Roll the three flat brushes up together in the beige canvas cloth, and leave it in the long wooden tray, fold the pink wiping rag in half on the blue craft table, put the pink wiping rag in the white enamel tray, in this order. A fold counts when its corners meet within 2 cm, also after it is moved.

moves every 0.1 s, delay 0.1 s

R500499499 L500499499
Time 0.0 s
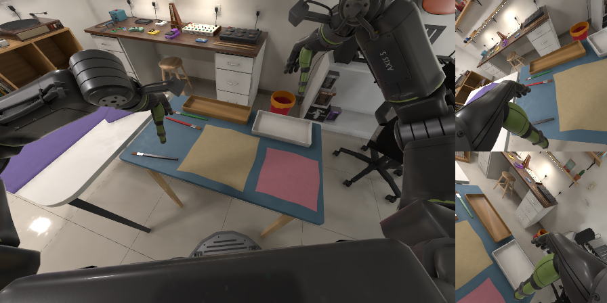C555 R552561358500600500489500599096t515488623i521606624m504606625r487607622l472604602e606558301 L456580329500600500510500400096t515512623i521394624m504394625r487393622l472396602e389554279 E495554

B500503498
B501511492
B503522483
B504532475
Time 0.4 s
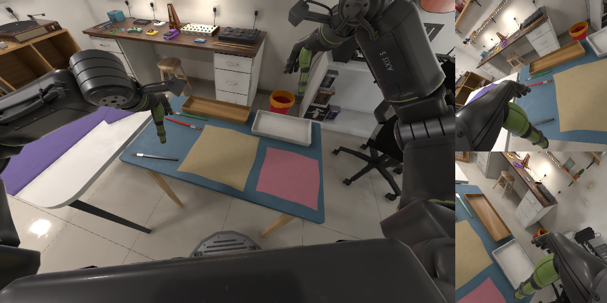C554 R551561358500600500489500599096t515488623i521606624m504606625r487607622l472604602e605558301 L456580329499600500510500400096t515512623i521394624m504394625r487393622l472396602e388554278 E495554

B505542468
B506550463
B507556458
B508559454
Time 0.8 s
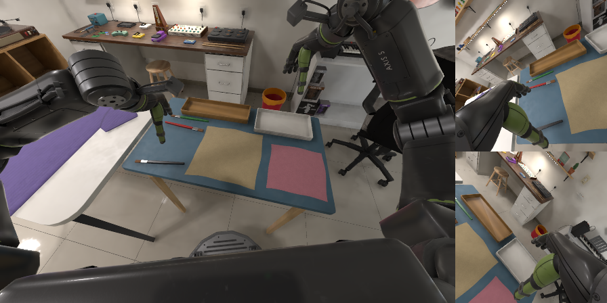C554 R551561358500600500489500599096t515488623i521606624m504606625r487607622l472604602e606557301 L456580329500600500510500400096t515512623i521394624m504394625r487393622l472396602e388554279 E495554

B509561452
B509562452
B509561454
B508557457
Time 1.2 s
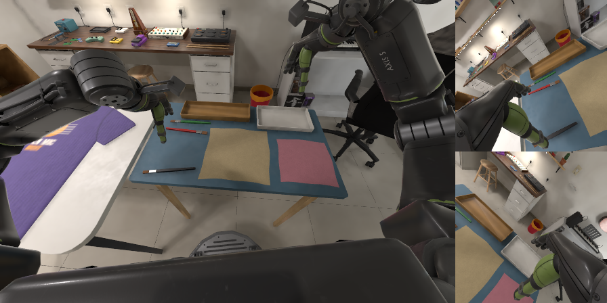C554 R552561358500600500489500599096t515488623i521606624m504606625r487607622l472604602e606558301 L457580329500600500510500400096t515512623i521394624m504394625r487393622l472396602e389554279 E495554

B507551461
B505544466
B504536472
B503526480
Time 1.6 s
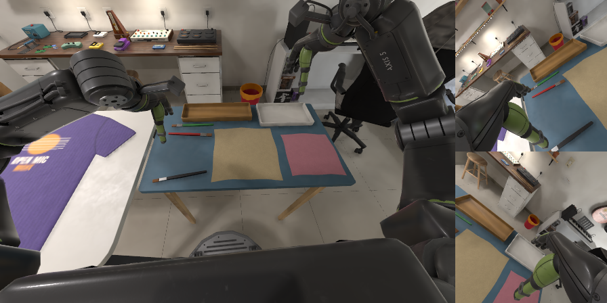C554 R552561358501600500489500599096t515488623i521606624m504606625r487607622l472604602e608558301 L457580329500600500510500400096t515512623i521394624m504394625r487393622l472396602e390554279 E495554

B502515488
hold
hold
hold
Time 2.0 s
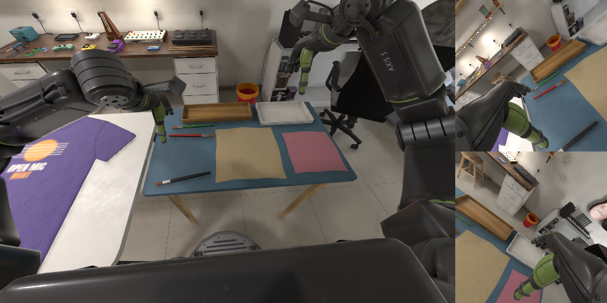C555 R552561358500600500489500599096t515488623i521606624m504606625r487607622l472604602e608558300 L457580329500600500510500400096t515512623i521394624m504394625r487393622l472396602e390554279 E495554

hold
hold
hold
hold
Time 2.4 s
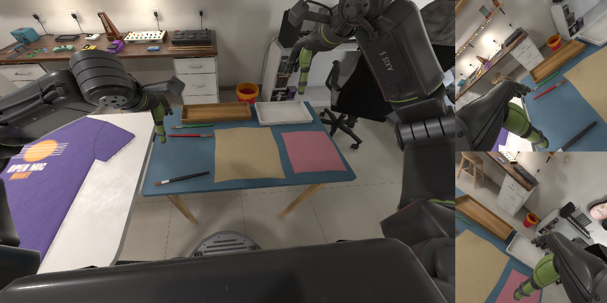C554 R552561358500600500489500599096t515488623i521606624m504606625r487607622l472604602e606558301 L456580329500600500510500400096t515512623i521394624m504394625r487393622l472396602e389554279 E495554

hold
hold
E502498
E511488
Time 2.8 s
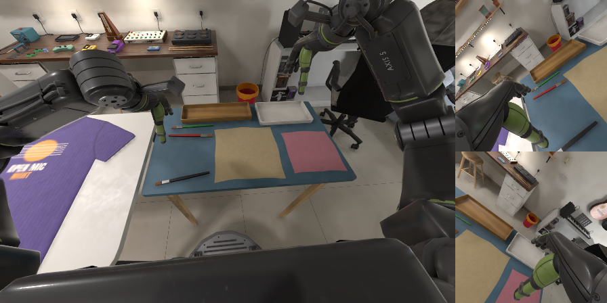C554 R552561358500600500489500599096t515488623i521606624m504606625r487607622l472604602e606558301 L457580329500600500509500400096t515512623i521394624m504394625r487393622l472396602e389554279 E495554

E521479
E522478
hold
hold
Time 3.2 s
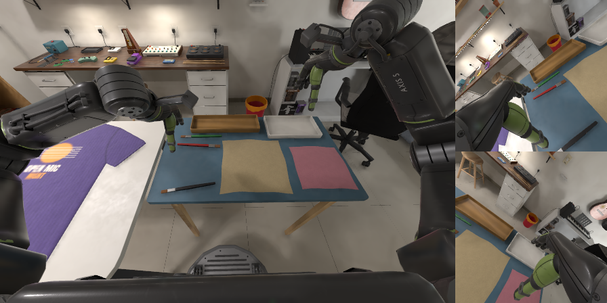C550 R561563353500600500496500600096t515488623i521606624m504606625r487607622l472604602e611559292 L464582331500600500502500400096t515512623i521394624m504394625r487393622l472396602e393555286 E499550

hold
hold
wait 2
R502502499t500501500i500499500m500499500r500499500l500499500 L499502497t500499500i500501500m500501500r500501500l500501500
R514516498t500512501i500488501m500488500r500488500l500491505 L499519489500498500500t500489501i500512501m500512500r500512500l500509505
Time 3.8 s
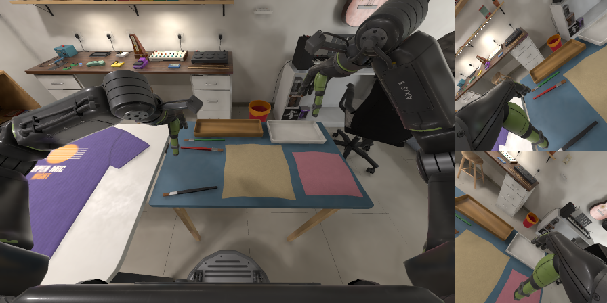C549 R563563352500600500498500600096t515488623i521605624m504606625r487606622l472604602e613560290 L466583331500600500501500400096t515512623i521395624m504394625r487393622l472396602e394556288 E500549

R527532497t500511501i500486501l500492504 L498537481500495500500t500488501i500515501l500508504
R533540496t500514501i500487501m500488500r500489500 L498545477500494500500t500486501i500513500m500512500r500512500
R534540496t500513500i500488500m500488500r500488500l501489503 L498545476500494500500t500487500i500512500m500512500r500512500l501511503
R534540497500501500500t500512500i500489500m500488500r500488500l500487502 L497545476499494500500t500488500i500512500m500512500r500512500l500513502
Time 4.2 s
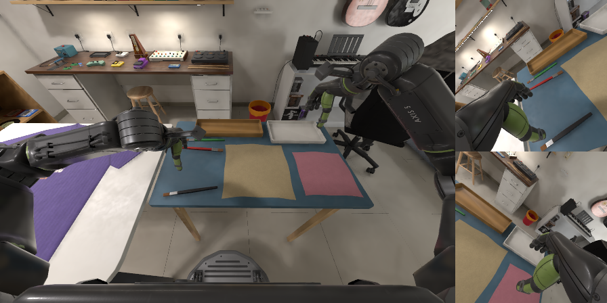C549 R574577352500600500498500600074t515502625i521590626m504593625r488593622l473593608e620565281 L465598324500600500508500400074t515498625i521410625m504407625r488407622l473407608e392563285 E500549

R534540497t500512500i500490500m500488500r500488500l500488501 L497545477499494500500t500488500i500512500m500512500r500512500l500512501e498522492
R533540497t500501500i500501500m500496500r500494500l500496499 L497545479500495500500t500489500i500512500m500512500r500512500l499508499e499522491
R533540497t500509499i500496499m500498499r500494500l500498499 L497543483500496500500t500490500i500512500m500512500r500512500l500508499e499523490
R531541497t500502500i500495500m500495500r500496500l500498500 L498538489t500491500i500505500m500511500r500511500l500509500e500518492
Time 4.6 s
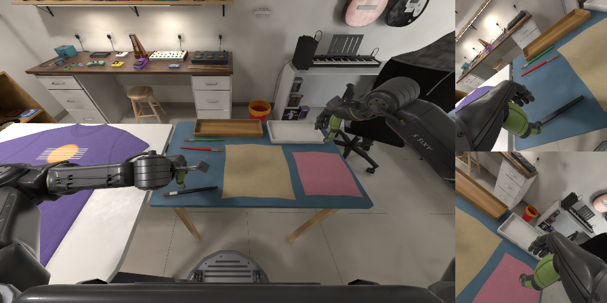C549 R589595351500600499499501600054t515513625i521582626m504581625r488580622l473581609e628569267 L464618315500600499516499401043t515483625i521426625m504423625r488423622l472422609e391573281 E500549

R527543497t500504500i500495500m500495500r500496500 L499531495t500492500i500505500m500505500r500505500l500505500
R518546498t500501500i500497500m500496500 L499518498t500497500m500504500r500504500l500504500
R508546499t501513498i500494499 Lt500501500i500501500m500501500
R501529499t499500500i500499500 Lt500496499i500503499m500503499
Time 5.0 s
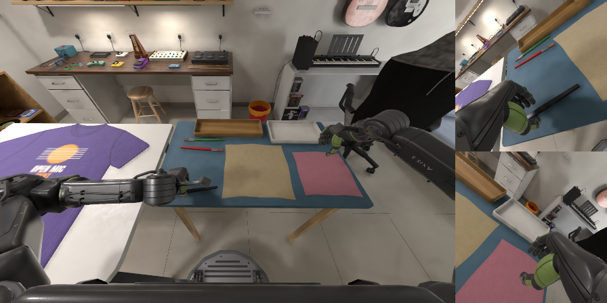C549 R599618351500600499499501600041t515520624i521574625m504576625r488576622l473578609e631572257 L464629313500600499517499401029t515476625i521432625m504432625r488432622l473430609e391579279 E500549

R499509499t500507499i500496500m500497500 Lt500499500i500501500m500501500
Rt500495501i500503500m500499500 Lt500495499i500502500m500501500
Ri500502500 Lt500492498i500504499m500502499
Lt499500500i500499500m500499500
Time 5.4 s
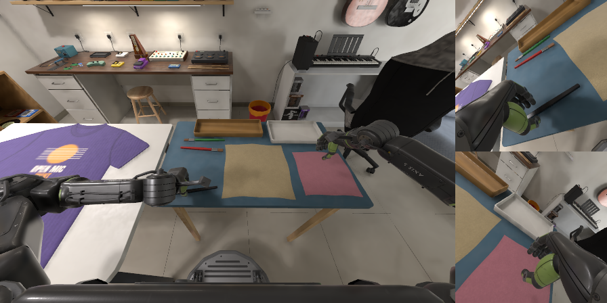C549 R599620351500600500499500600037t515522624i521574625m504574625r488576622l473578609e631573257 L464629313500600499517499401024t515473624i521434625m504433625r488432622l473430609e391579279 E500549

Rt500498500 Lt500503501m500499500
R499498499
R499497499
R499497499 L499498499
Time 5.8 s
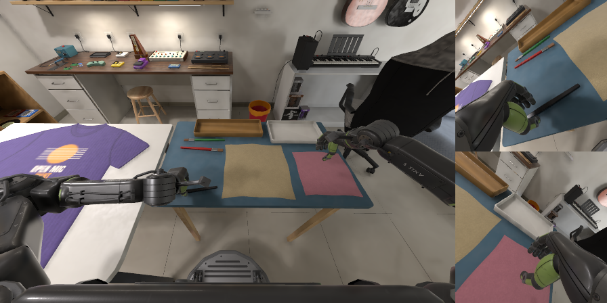C549 R599620351500600499499501600042t515518624i521575625m504575625r488576622l473578609e631572257 L464629313500600499517499401026t515473624i521433625m504433625r488432622l473430609e391579279 E500549

hold
hold
hold
L498503500500499500500
L498510502
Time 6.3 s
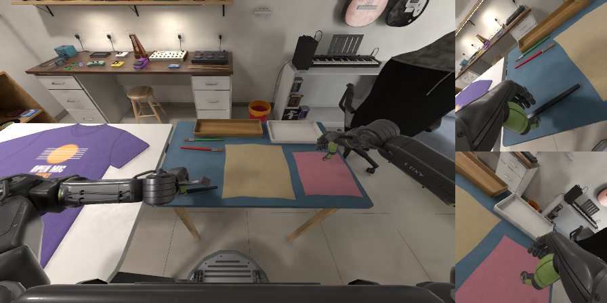C549 R599620351500600499499501600042t515518624i521575625m504575625r488576622l473578609e632572257 L464629313500600499517499401026t515474624i521433625m504433625r488432622l473430609e391579279 E500549

L498513502
L499512500
L499509499
L499505499
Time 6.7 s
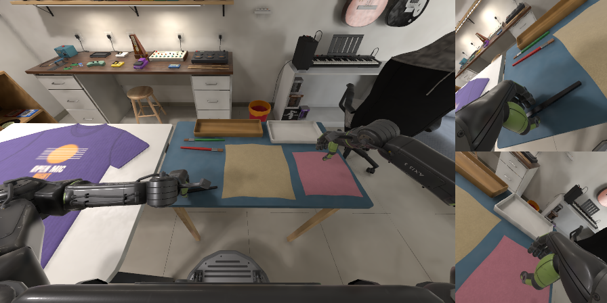C549 R599620351500600499499501600042t515518624i521575625m504575625r488576622l473578609e632572257 L463635314500600499518499402026t515474624i521433625m504433625r488432622l473430609e391582277 E500549

L499503499
hold
L499502499
hold
L499501499i500499501
hold
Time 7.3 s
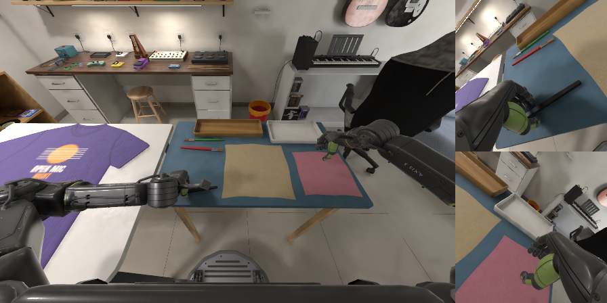C549 R599620351500600499499501600042t515518624i521575625m504575625r488576622l473578609e631572257 L463635314500600499518499402026t515474624i521434625m504433625r488432622l473430609e391582277 E500549

hold
Li501498500
Li501497500
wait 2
Lt500495500i500503500m500504500r500505500l500505500
hold
L499502499i500504500m500504500r500505500l500505500
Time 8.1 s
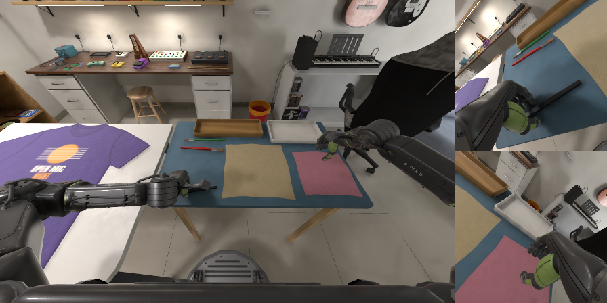C549 R599620351500600500499500600042t515518624i521575625m504575625r488576622l473578609e631572257 L463635314500600499518499402024t515473625i521434625m504435625r488435622l472433609e391582277 E500549

L499502499t500494499i500504500m500504500r500505500l500505500
Li500504500m500504500r500505500l500505500
L499501500t500494499i500504500m500504500r500505500l500505500
Lt500496500i500504500m500504500r500506500l500505500
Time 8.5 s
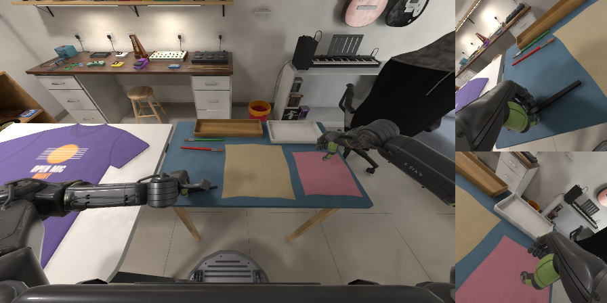C549 R599620351500600500499500600042t515518624i521575625m504575625r488576622l473578609e631572257 L463635314500600499518499402014t515468624i521439625m504440625r488441622l472439609e391582277 E500549

L499502498i500504500m500504500r500506500l500505500
Lt500502500i500505500m500505500r500506500l500505500
Li500506500m499500500r500500499l500504500
Lt500495499i499502499m500500499r500501499l500501500
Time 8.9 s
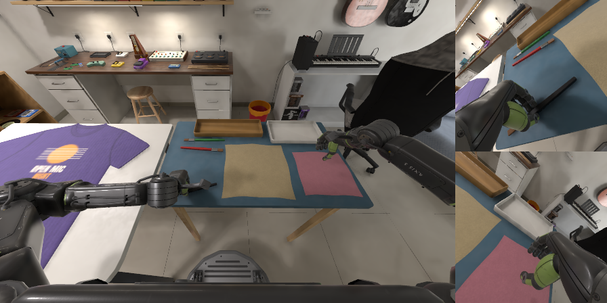C549 R599620351500600499499501600042t515518624i521575625m504575625r488576622l473578609e631572257 L463635315500600500518500402011t515468625i522441626m504444626r487447622l472445609e391582277 E500549

L500502497t500489497i499502498m500500499
hold
L499501498t500492498i500504498m500502499
Lt500494499i500505499r500502499
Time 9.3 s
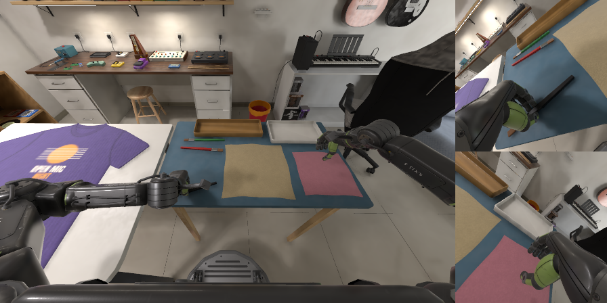C549 R599620351500600499499501600042t515518624i521575625m504575625r488576622l473578609e631572257 L463635314500600500518500402009t515465624i521440625m504443625r487446622l472446609e391582277 E500549

hold
hold
L499494498
L499486498
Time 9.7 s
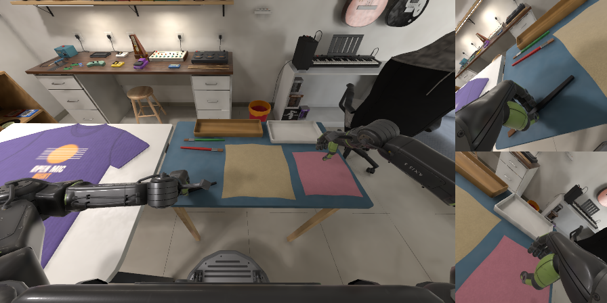C549 R599620351500600499499501600042t515518624i521575625m504575625r488576622l473578609e631572257 L463635314500600499518499402009t515466624i521441626m504443625r487447621l472446609e391582277 E500549

L501475500
L505468503
L519475512500503500500
L533487521500506500500e528497529
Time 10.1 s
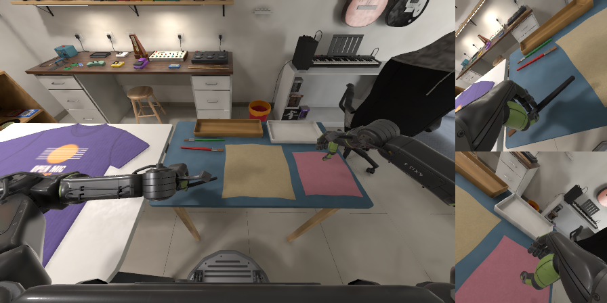C549 R599620351500600500499500600042t515518624i521575625m504575625r488576622l473578609e632572257 L465624316500600499517499402009t515466625i521441626m504443625r487447621l472446609e392579280 E500549

L540496526500506500500e535500531
L542500527500506500500e537501528
L542500526500506500500
L542500525500506499500
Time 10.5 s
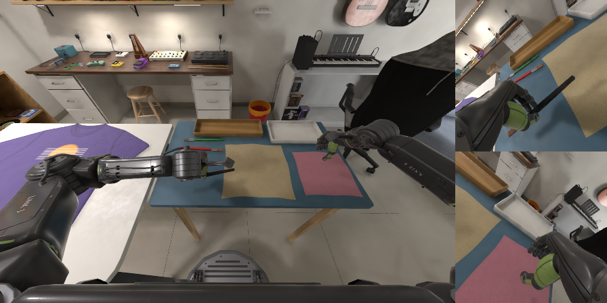C549 R599620350500600499499501600042t515518624i521575625m504575625r488576622l473578609e631572256 L485623328499600498507498400009t515466625i521441626m504443625r487447621l472445609e410579295 E500549

L542500526501507499500
L541500527501507500500
L541500527501506500500
L541500527501506499500e539495513
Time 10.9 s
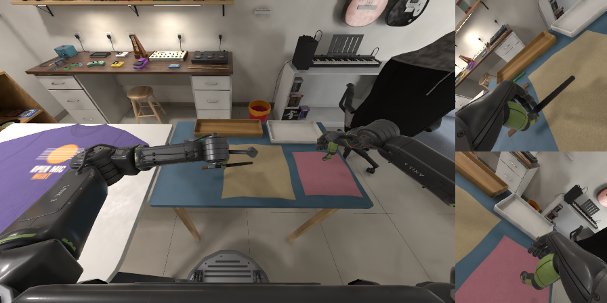C549 R599620350500600499499501600042t515518624i521575625m504575625r488576622l473578609e631572256 L501624339499600498498498400009t515466625i521441626m504443625r487447621l472445609e422579301 E500549

L541500527501506499500
L541500527501506499500t499493498m500501500r501500500
L541501526501506499500
L538504525501506500500
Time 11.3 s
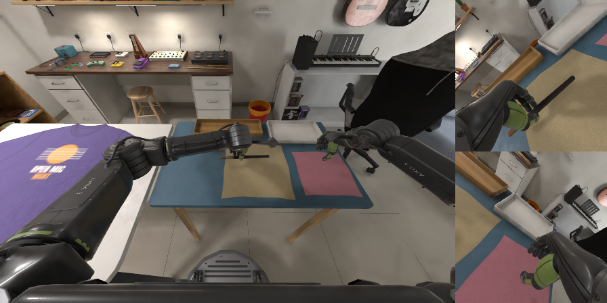C549 R599620350500600499499501600042t515518624i521575625m504575625r488576622l473578609e631572256 L519624351500600498489498401009t515466624i521441626m504443625r488447621l472445609e439577305 E500549

L525514517501504500500
L511523508501502499500
L502522502
L499514499e502505498
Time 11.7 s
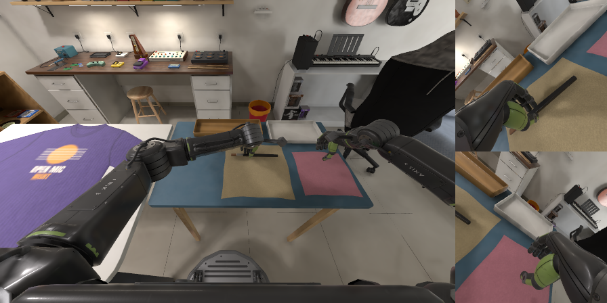C549 R599620350500600499499501600042t515518624i521575625m504575625r488576622l473578609e631572256 L529631357499600498484498401009t515466624i521441626m504443625r488447621l472445609e452579305 E500549

L498506499
hold
L499499499
Lt501493498m500503499r500499500
Lt501495498i500503499m500502499
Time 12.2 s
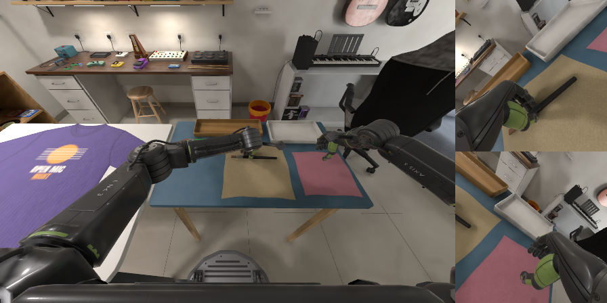C549 R599620350500600500499500600042t515518624i521575625m504575625r488576622l473578609e631572256 L529634357500600499484499401009t515466624i521441626m504443625r488447621l472445609e452580305 E500549

Lt500498500i500501500m500501500r500500501
Lt500501500i500499500m500499500r500499500l500499500
Lt500503500i500497500m500496500r500497500l500496500
Lt500505500i500495500m500494500r500496500l500494500
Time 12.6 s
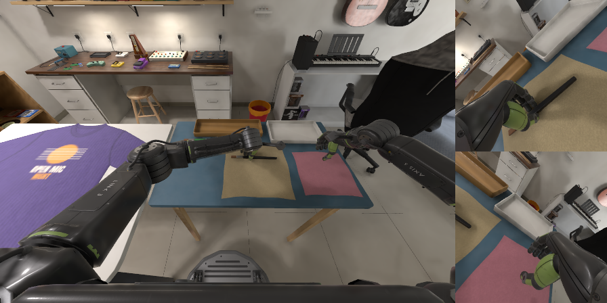C549 R599620350500600499499501600042t515518624i521575625m504575625r488576622l473578609e631572256 L529634357500600499484499401012t515467625i521440626m503441625r488445621l472444609e452580305 E500549

Lt500508500i500492500m500491500r500492500l500489500
Lt500505500i500494500r500491500l500492500
Lr500491500l500492500
Ll500495500
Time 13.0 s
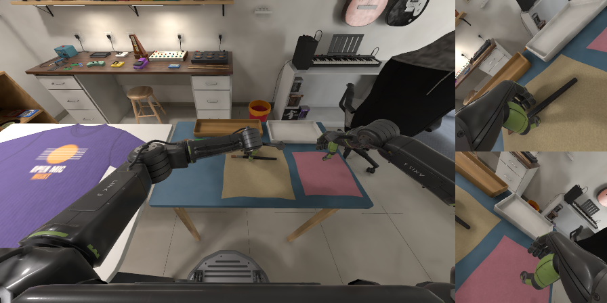C549 R599620350500600499499501600042t515518624i521575625m504575625r488576622l473578609e631572256 L529634357500600499484499401026t515474624i521432626m503433625r488435621l472434609e452580305 E500549

hold
Lr500499500
hold
L499496499
L499481499
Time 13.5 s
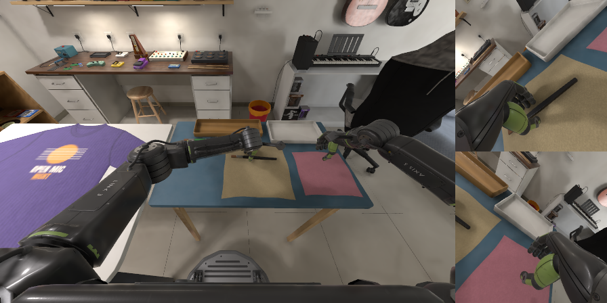C549 R599620350500600499499501600042t515518624i521575625m504575625r488576622l473578609e631572256 L529634357500600499484499401027t515474624i521432626m503433625r488433621l472430609e452580305 E500549

L495467500501500500500
L479469504501499500500
L461480508500498500500e468490503
L450490510499497500500e460492500
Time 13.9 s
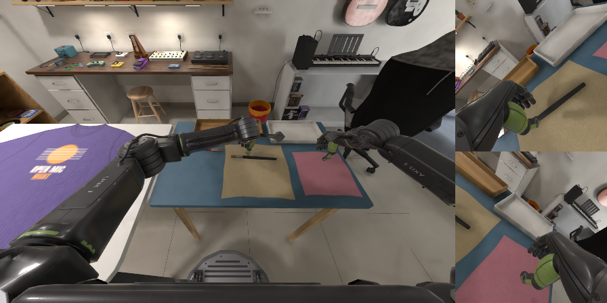C549 R599620350500600500499500600042t515518624i521575625m504575625r488576622l473578609e631572256 L523623359500600500485500401027t515474624i521432626m503433625r488433621l472430609e448576306 E500549

L446495511500497500500
L446497511500498500500
L447497511499498500500
L446497511499497500500
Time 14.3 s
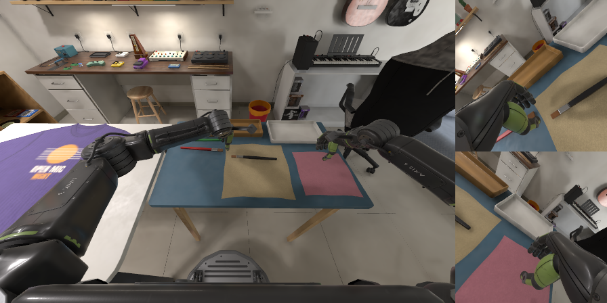C549 R599620350500600500499500600042t515518624i521575625m504575625r488576622l473578609e631572256 L498621364500600499489499401027t515474624i521432626m503433625r488433621l472430609e426574303 E500549

L446498510e464496488
L449502510500498500500e468495488
L455508509500497500500
L472518505
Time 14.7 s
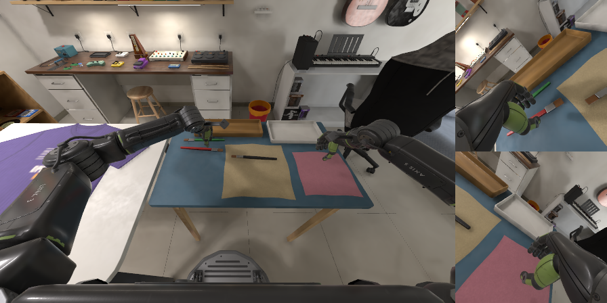C549 R599620350500600500499500600042t515518624i521575625m504575625r488576622l473578609e632572256 L478622368500600499492499400027t515474624i521432626m503433625r488433621l472430609e414573299 E500549

L489526501
L498519500
hold
hold
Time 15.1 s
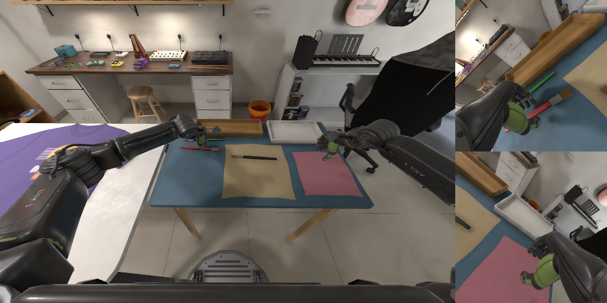C549 R599620350500600499499501600042t515518624i521575625m504575625r488576622l473578609e631572256 L473630369500600498493498400027t515474624i521432626m503433625r488433621l472430609e411577296 E500549

hold
hold
L499500499
L499504499
L500509499
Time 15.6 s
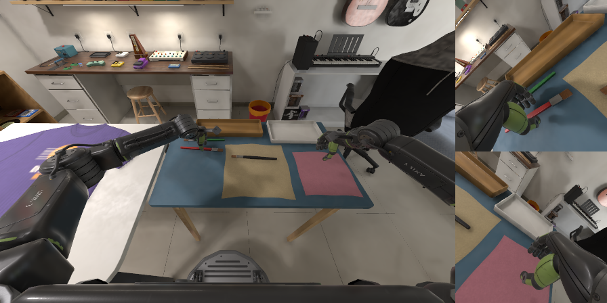C549 R599620350500600499499501600042t515518624i521575625m504575625r488576622l473578609e631572256 L473631369500600499493499400027t515474624i521432626m503433625r488433621l472430609e411577296 E500549

L500511499
L500510499
L499507499
L499503499
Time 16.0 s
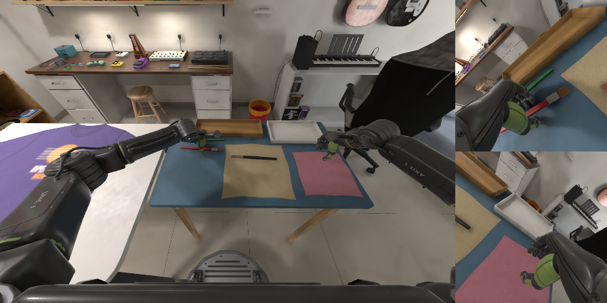C549 R599620350500600499499501600042t515518624i521575625m504575625r488576622l473578609e632572256 L474635370500600499494499400026t515474624i521433625m503433625r488433621l472430609e412579296 E500549

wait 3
L499503498
hold
hold
Lt500494500i500505500m501505500r500505500l500505500
hold
Li500505500m500505500l500506500
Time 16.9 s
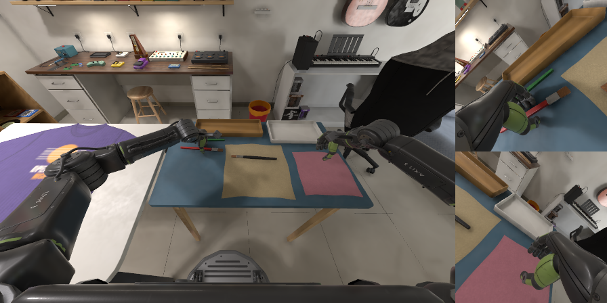C549 R599620351500600500499500600042t515518624i521575625m504575625r488576622l473578609e631572257 L474635370500600499494499400025t515473625i521433625m504434625r488434621l472431609e412579296 E500549

L499503498t500495500i500507500m500505500r500505500l500506500
Lt500495500m500505500l500506500
L499503497t500495500i500508499m500505500r500505500l501506500
Lt500500499i500509499m500501500r500505500l501506500
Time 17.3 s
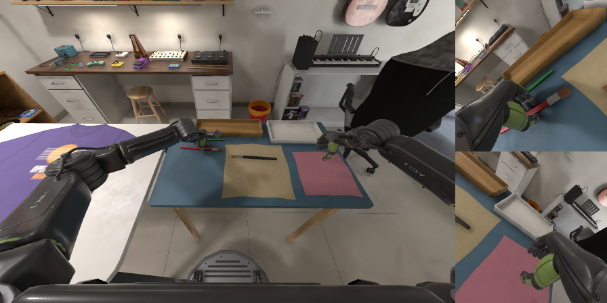C549 R599620350500600500499500600042t515518624i521575625m504575625r488576622l473578609e631572256 L474634370501600500494500400012t515466625i521438626m504440626r488441622l472440609e412579296 E500549

L499502497t500500499i500508499r500505500l500506500
Lt500495499i500502499m500502499r499500500l500503500
Lt501488497i499503498m500503499r500501500
hold
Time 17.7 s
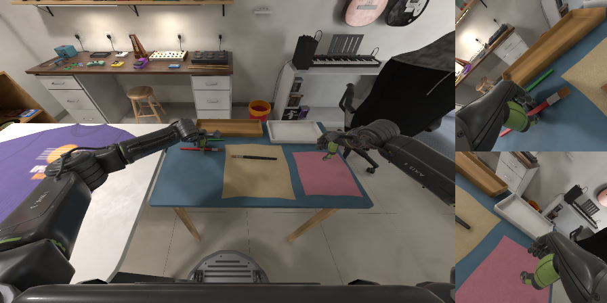C549 R599620350500600499499501600042t515518624i521575625m504575625r488576622l473578609e631572256 L474635370500600499494499400011t515468625i522443626m504442625r488444622l472446610e412579296 E500549

Lt501490497
Lr500502499
Lt500492498
hold
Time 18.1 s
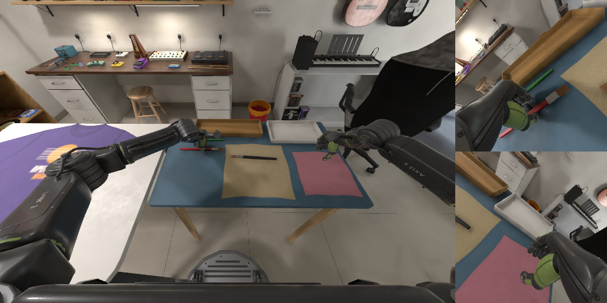C549 R599620350500600499499500600042t515518624i521575625m504575625r488576622l473578609e631572256 L474635370500600499493499400009t515465624i521442626m504442625r487444622l473446610e412579296 E500549

L498499499
L498493498
L499482498500500501500
L501469499
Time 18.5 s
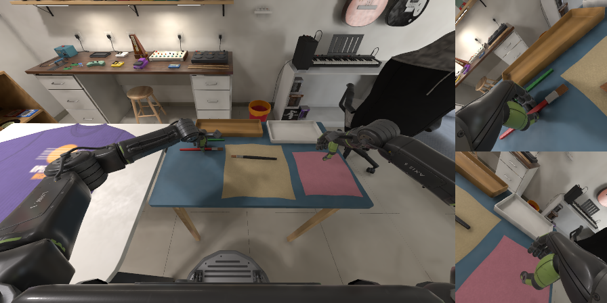C549 R599620350500600499499501600042t515518624i521575625m504575625r488576622l473578609e631572256 L473633369500600499493499400009t515465625i521441626m504442626r487444622l473446610e411578296 E500549

L512469496
L529480490
L541492486e524498512
L545497485500501500500e529500512
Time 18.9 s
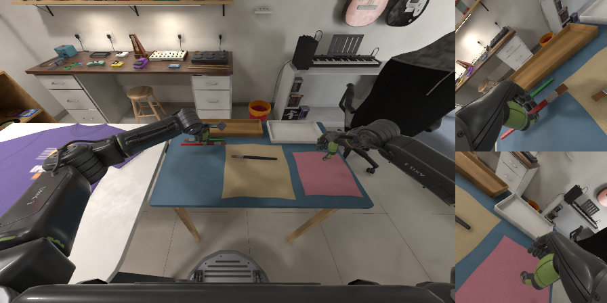C549 R599620350500600500499500600042t515518624i521575625m504575625r488576622l473578609e632572256 L482623367500600499493499400009t515465625i521441626m504442626r487444622l473446610e417575300 E500549

L546499484e532503511
L547501483e535504510
L546501484e537504508
L546500484e537503506
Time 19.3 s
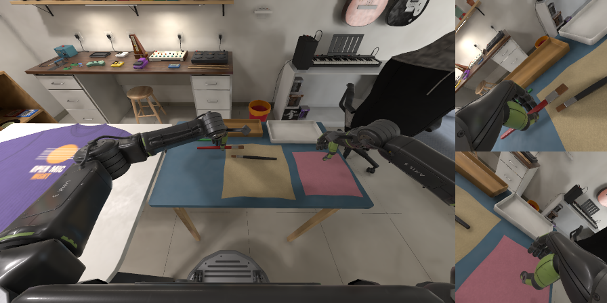C549 R599620350500600499499501600042t515518624i521575625m504575625r488576622l473578609e631572256 L500623361499600499493499400009t515465625i521441626m504442626r487444622l473446610e428576304 E500549

L546501484e540503505
L547501484e541502503
L546500484e543500501
L546502484501501499500e542495500
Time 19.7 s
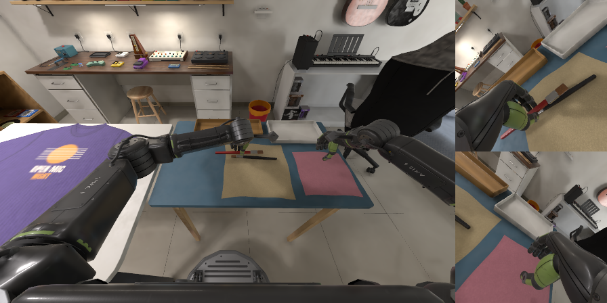C549 R599620350500600499499501600042t515518624i521575625m504575625r488576622l473578609e631572256 L523624354499600498492498400009t515465625i521441626m504442626r487444622l473446610e449577306 E500549

L536509487t499492498m500503499e534494499
L518519493e520503497
L505522497500500500500e509509496
L500518498
